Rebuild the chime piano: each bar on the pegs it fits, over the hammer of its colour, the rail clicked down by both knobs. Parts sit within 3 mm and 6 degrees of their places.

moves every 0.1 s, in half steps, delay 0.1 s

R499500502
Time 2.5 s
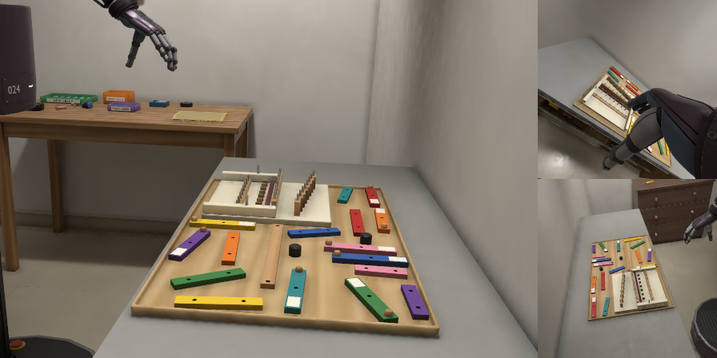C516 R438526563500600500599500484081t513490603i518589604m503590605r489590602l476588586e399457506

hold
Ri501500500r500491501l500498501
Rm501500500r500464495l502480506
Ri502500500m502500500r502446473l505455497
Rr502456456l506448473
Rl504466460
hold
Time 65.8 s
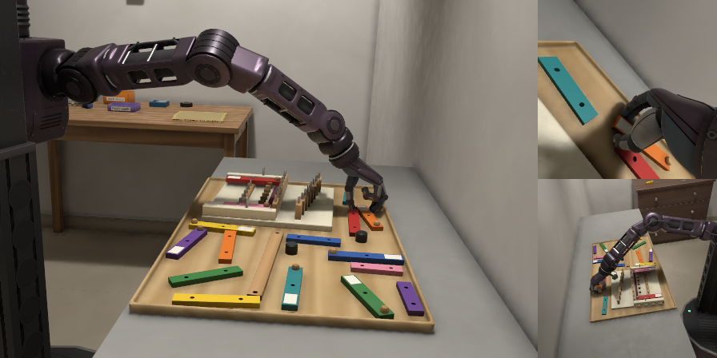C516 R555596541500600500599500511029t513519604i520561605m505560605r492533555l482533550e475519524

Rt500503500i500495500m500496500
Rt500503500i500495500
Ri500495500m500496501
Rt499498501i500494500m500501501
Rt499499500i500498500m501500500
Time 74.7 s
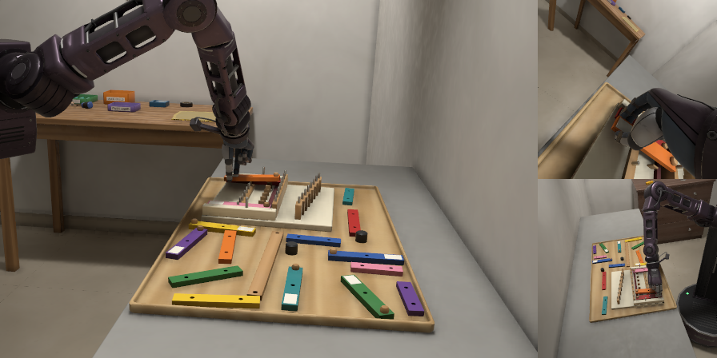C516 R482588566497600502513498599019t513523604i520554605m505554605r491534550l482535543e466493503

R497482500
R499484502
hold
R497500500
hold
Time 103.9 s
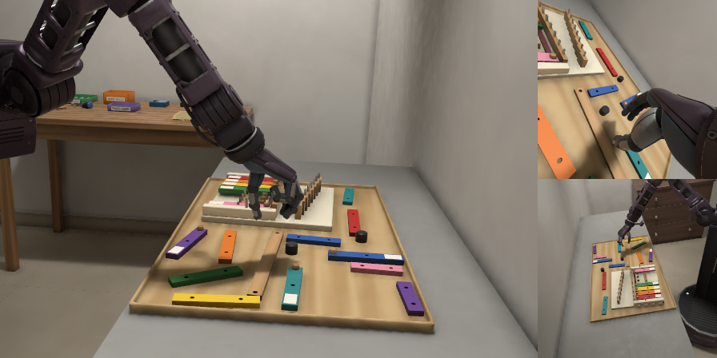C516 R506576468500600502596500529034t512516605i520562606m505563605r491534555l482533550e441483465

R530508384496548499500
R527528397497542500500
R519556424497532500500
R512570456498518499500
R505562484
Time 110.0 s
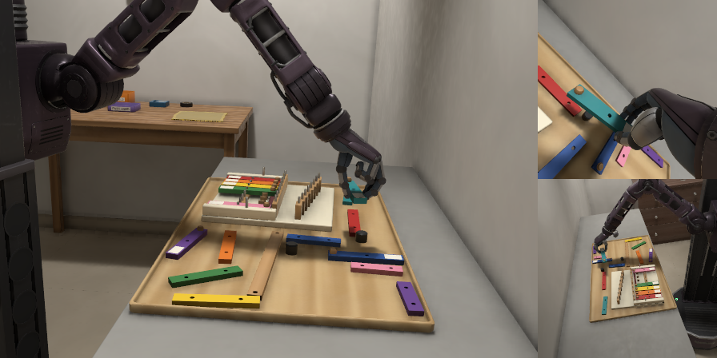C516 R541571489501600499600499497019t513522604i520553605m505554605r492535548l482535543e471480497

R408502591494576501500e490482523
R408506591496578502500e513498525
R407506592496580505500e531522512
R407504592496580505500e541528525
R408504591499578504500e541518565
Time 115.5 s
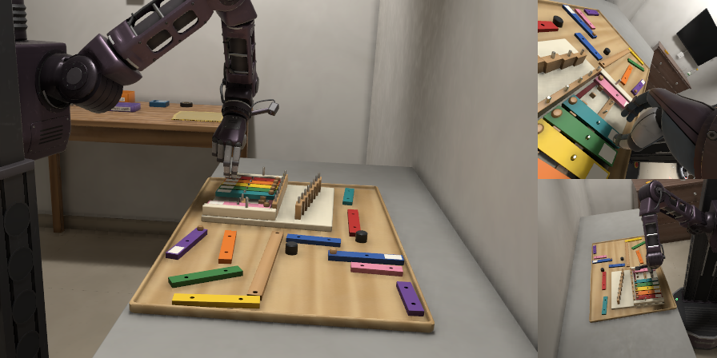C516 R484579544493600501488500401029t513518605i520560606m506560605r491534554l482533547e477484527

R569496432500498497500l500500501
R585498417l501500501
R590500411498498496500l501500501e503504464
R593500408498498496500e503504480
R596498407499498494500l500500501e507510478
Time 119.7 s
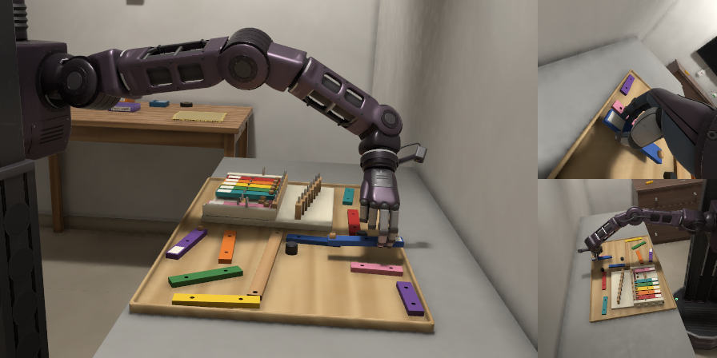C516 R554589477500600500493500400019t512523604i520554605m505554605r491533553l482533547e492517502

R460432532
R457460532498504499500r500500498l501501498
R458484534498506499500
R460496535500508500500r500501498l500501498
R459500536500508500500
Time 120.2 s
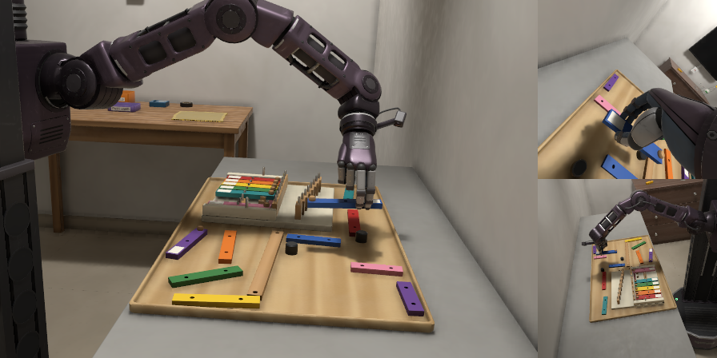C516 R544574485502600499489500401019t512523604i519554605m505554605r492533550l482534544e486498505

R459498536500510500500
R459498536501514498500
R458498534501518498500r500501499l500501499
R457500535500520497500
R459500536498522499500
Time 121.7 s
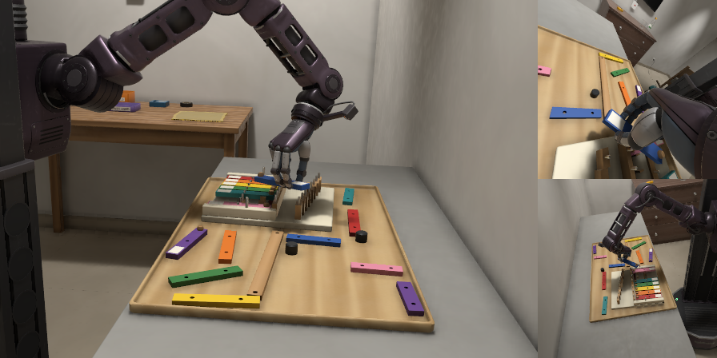C516 R514574512504600496424500435019t512523604i519554605m505554605r492536547l482535543e481487519

R459500536500562500500
R460498535498568499500e499498502
R461498533498570499500t500510498r500501500
R460498535500574500500
R457500535500580500500
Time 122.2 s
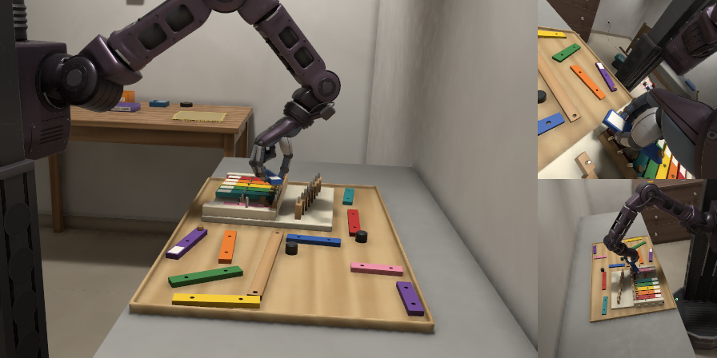C516 R504574520502600492401501486019t512522604i519553605m505554605r492536547l482535543e480486519

R458500534500586500500
R460500535499590502500
R460498535499594502500
R460498535500598500500
R458498534500604500500
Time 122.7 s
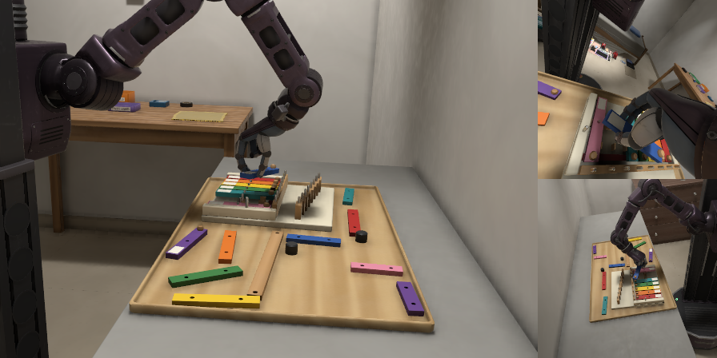C516 R494575529495600493420500560019t512522605i519553605m505554605r492536547l482535543e476482514

R460498532502608501500
R463498532502608501500
R467498530502602501500e455472457
R473510522500580500500
R483530512500548500500
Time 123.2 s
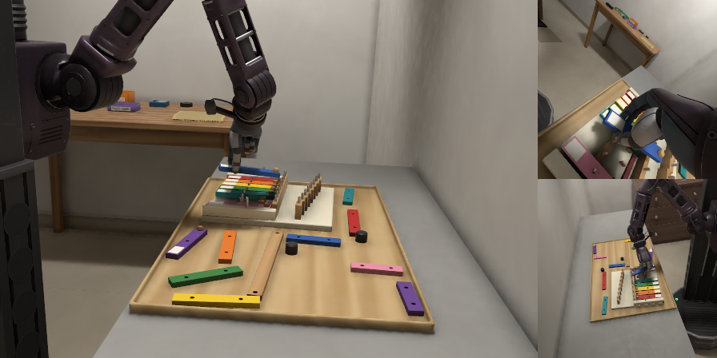C516 R485575537490600500498500600019t512522605i519553605m505554605r492536547l482535543e465473505

R493544505500520500500
R500550503
R500540503
R498520503
hold
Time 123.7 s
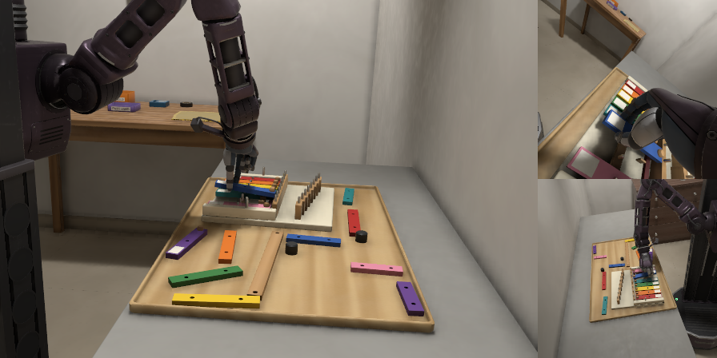C516 R484584538490599501512500599019t512522605i519553605m505554605r492536547l482535543e469480494

R496498502500500500500
R499498502
hold
Rt502511498r499499502
hold
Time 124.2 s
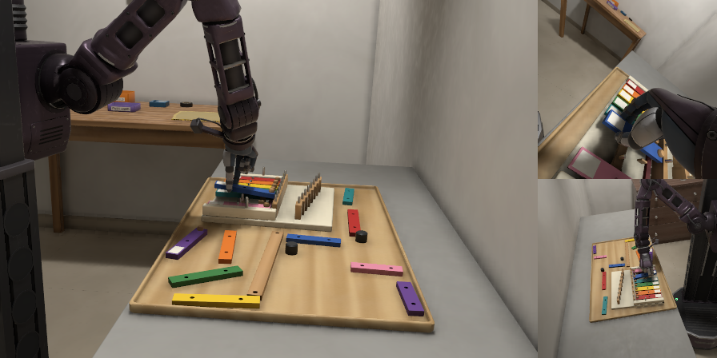C516 R484585538490599501512500599019t512522605i519553605m505554605r492536547l482535543e470481494

Rt502511497
Rt501511497r500499501
Rm500495498
hold
Ri500494499r500499501
hold
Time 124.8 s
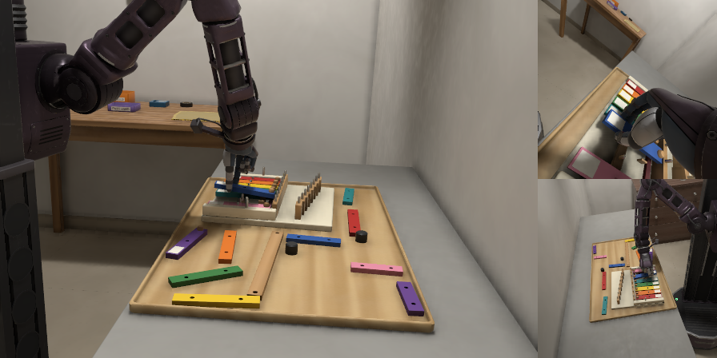C516 R484585538490599501512500599019t512522605i519553605m505554605r491535549l482535543e470481494

hold
hold
R497500500500506497500
R496502502498510496500
R494504501498508496500
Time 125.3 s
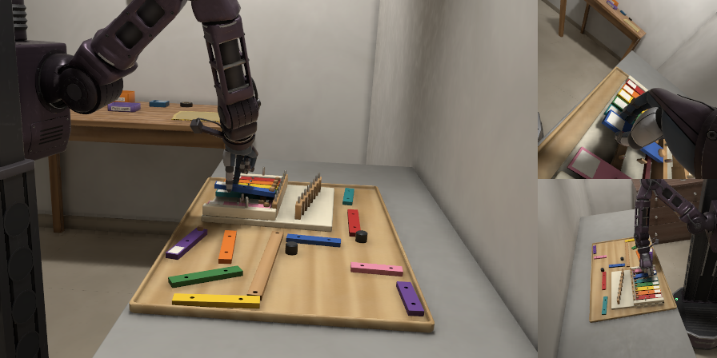C516 R484585538491600502513500599019t512522605i520553606m505554605r491534550l482535543e469481493

R496506502
R499508502
R499510502
R499510502
R497508500
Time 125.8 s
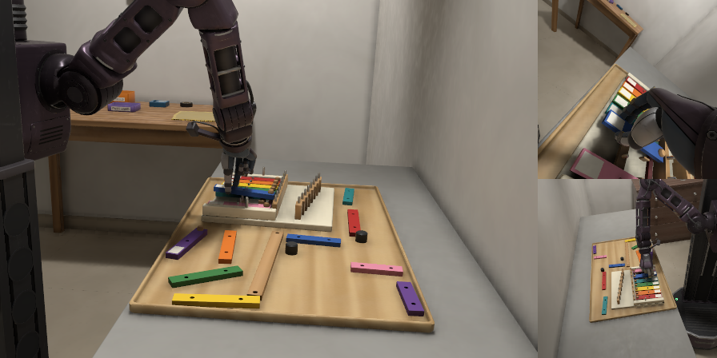C516 R484586538492600501517500599019t512522605i520553606m505554605r491534550l482535543e470484488

hold
R499502502
hold
hold
hold
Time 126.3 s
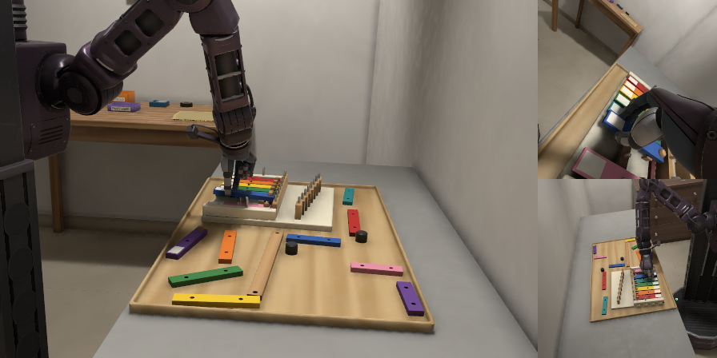C516 R484588538492600501517500599019t512522605i520553606m506554605r491534550l482535543e470486487

Rt500506499i500497499m500497499
Rt501500500i500500501m500499500
Rt500498500i500502500m500502500
Rt500496500i500504500m500504500
Rt500495500i500508499m500507500r500500501l500500501
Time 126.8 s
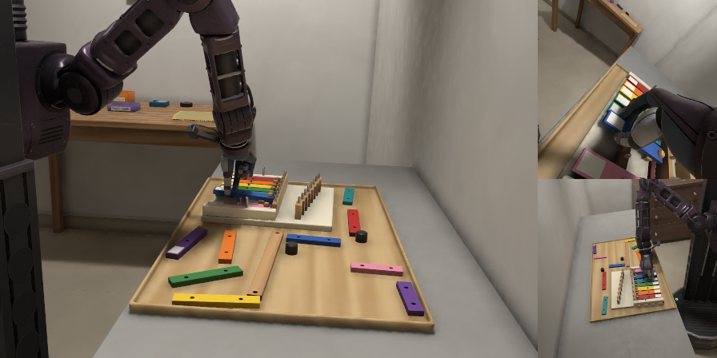C516 R483587538492600501517500599021t512521605i521554606m506555605r491534550l482535543e470485487

Rm500505500r500500503l501498503
Rt500499500i499504500l501498505
Rr500500503l500499503
R499484502l500500501
R499456502r500500502l500500501
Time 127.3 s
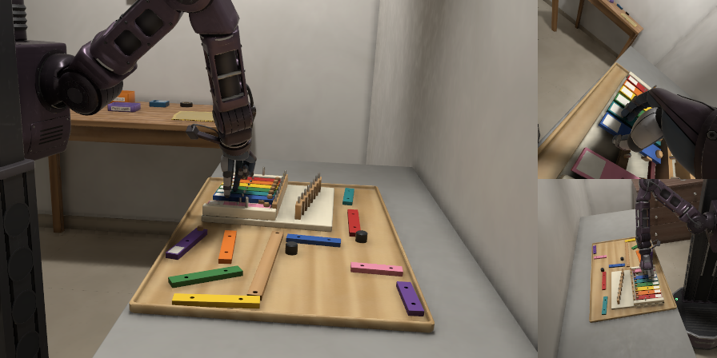C516 R483587538492600501517500599032t512517605i520562606m506561605r491534553l482534547e470485487

R497442495498494499500
R491448485498482499500
R487466467500466500500r500500501l500500501
R485484445501448498500l500500501
R482496430500434497500l500500501
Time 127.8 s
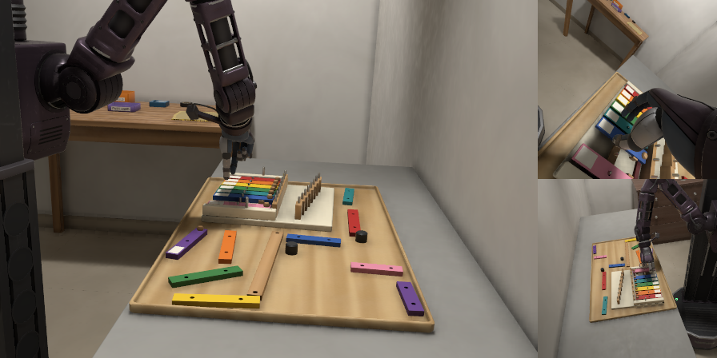C516 R482577535493600500505501600031t512517605i520562606m506561605r491534555l482533548e463473498

R478500424500428497500l500500501
R475500425500428497500
R475500425500428497500
R478502424501428498500l501500501
R478502424501426498500
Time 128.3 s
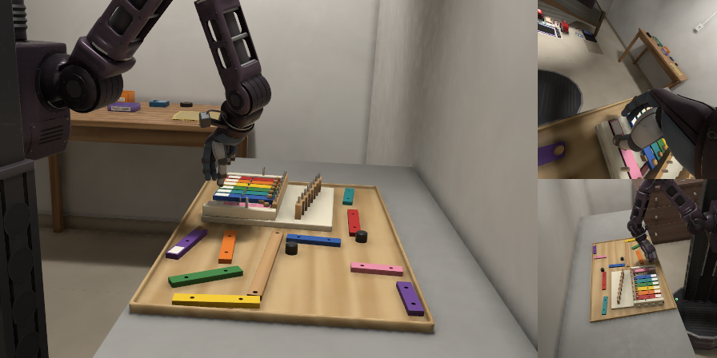C516 R478576518497600498454500589031t512517605i520561606m506561605r491534555l481533549e464473500

R480504426502426497500
R478510427502428497500l500499500
R481530437503438500500
R486558453503452500500
R491570473501470498500
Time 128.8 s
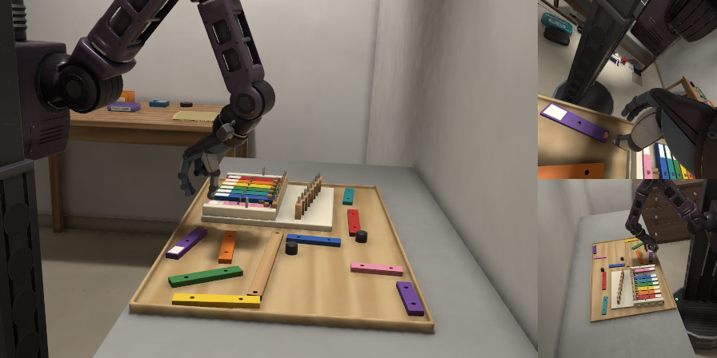C516 R472578498500600499409500541031t512517605i520561606m506561605r491534556l482533550e466476497

R496564489
R498540499
R498518503
R498504503
hold
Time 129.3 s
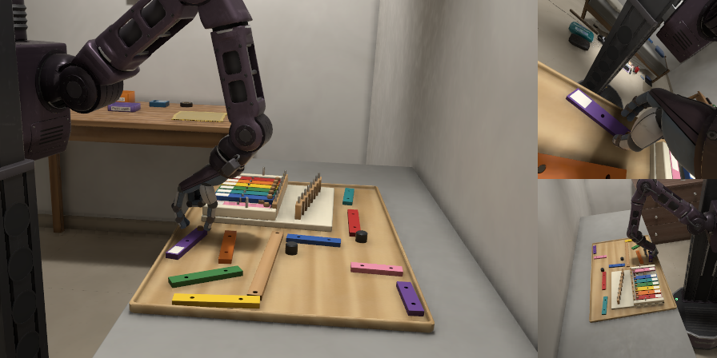C516 R471591494500600500404500529031t512517605i520561606m506561605r491534556l482532550e474485495

hold
R500508503
R502518501
R500524500
R499522502
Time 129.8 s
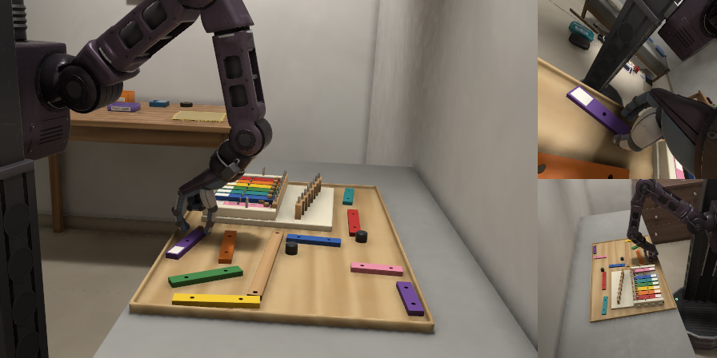C516 R471594494500600500404500529031t512517605i520561606m506561605r491534556l482532550e475486495

R499514502
hold
R499500502
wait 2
Rt500506500i500494500m500496501
hold
Rt500506500i500493500m500495500
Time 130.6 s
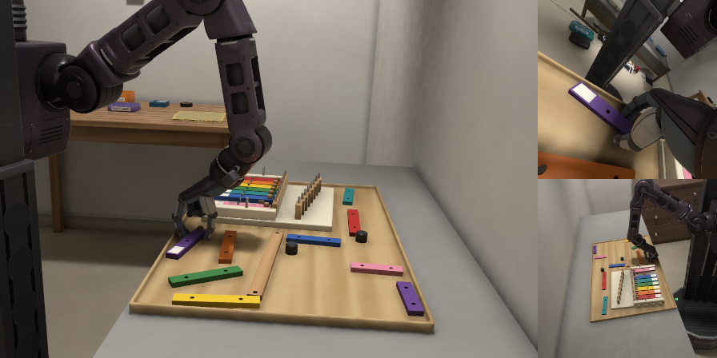C516 R471596494500600500404500529031t512517605i520561606m506561605r491534556l482532550e477489494

Rt500505499i500492499m500494499
Rt500503499i500497499m500494499
Rt500502499i500497499m500499499
Rt501507498i500496499m499498499r500500499
Rt501512497i499494498m499496498r500500497l501501498
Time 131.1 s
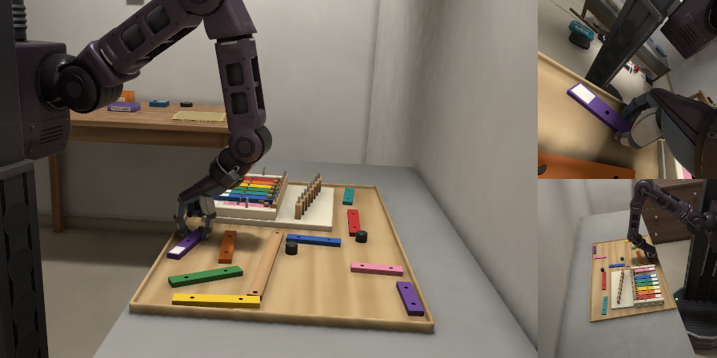C516 R471596494500600500404500529020t512522605i520555605m506555605r491534556l482532550e477489494

R500486503t501512497
R502458504500504500500
R509428517500518500500r500500498l500500498
R521408534500538500500r500500498
R535414553501556498500r500500498l500500498e456450514
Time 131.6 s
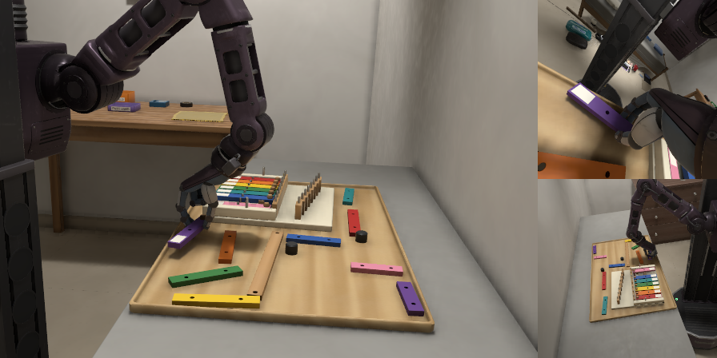C516 R472588495500600500406500533019t512524604i520555605m505555605r491534553l482533547e472483495

R545442563503568500500e473470509
R548470568504576498500r500500498l500501498e488488503
R550490569504576498500
R550496569502578497500
R550500569502578497500r500501498l500501498
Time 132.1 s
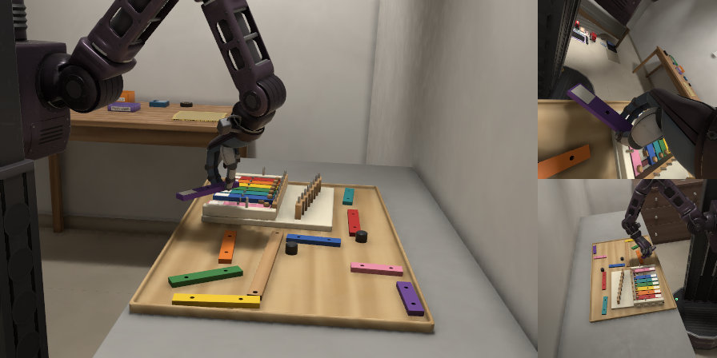C516 R483576510502600501438500579019t512524604i520555605m505555605r492534550l482534545e465475497

R548500568502578497500
R547500567501576496500
R542500561500568497500
R530500546501550498500r500501499
R518510529501530498500
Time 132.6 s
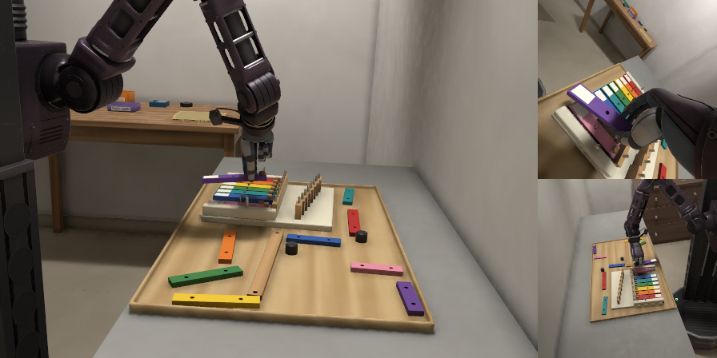C516 R496575526504600499498501600019t512524604i520555605m505555605r492535548l482535543e464474497

R507526513501514498500
R500540503
R498546499
R499538502
R498520503
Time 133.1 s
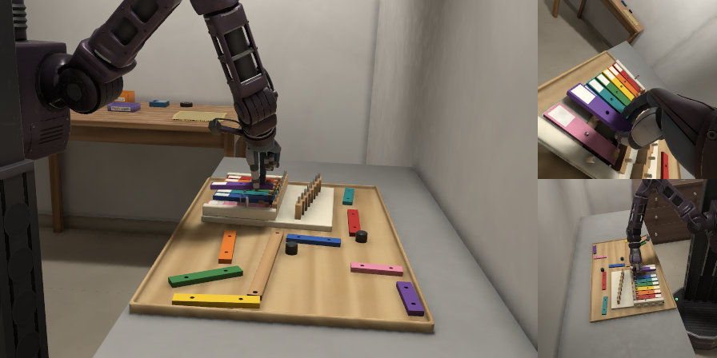C516 R498582529505600500512500599019t512524604i520555605m505555605r492535547l482535543e468480492

hold
hold
hold
Rr500499502
hold
hold
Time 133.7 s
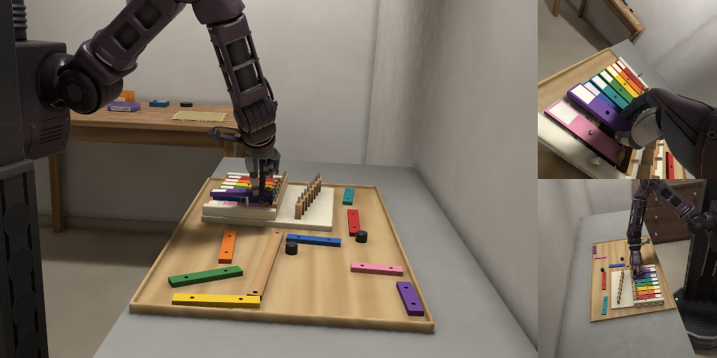C516 R498585529505600499512500599019t512524604i520555605m505555605r492535548l482535543e469482491

Rr500499502
hold
hold
Rr500499501
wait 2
R500506500499502502500
R500510497499502504500
R498512499
R499512502
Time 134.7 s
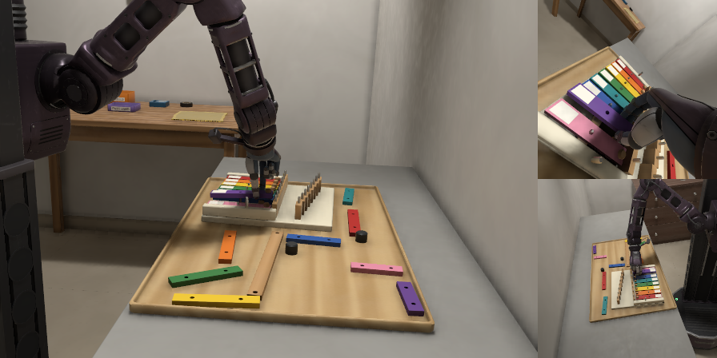C516 R498586529503600499513500599019t512524604i520555605m505555605r492533551l482535543e470483491

hold
hold
hold
Rt501508498i499496499m500497499r500499501
Rt500503500i500499500m500499500r500500501
Rt500499500i500501500m500501500r500501500
